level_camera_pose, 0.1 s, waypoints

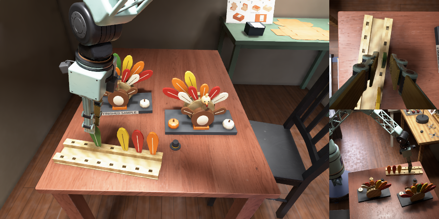R -234 470 468, -25 97 4, 16 0 99, 27. Base. Camera 616, 1 65 76, 100 -2 0
R442618367475597504516500599027 B500500500

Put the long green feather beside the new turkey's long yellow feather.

R442620367475597504516500599027
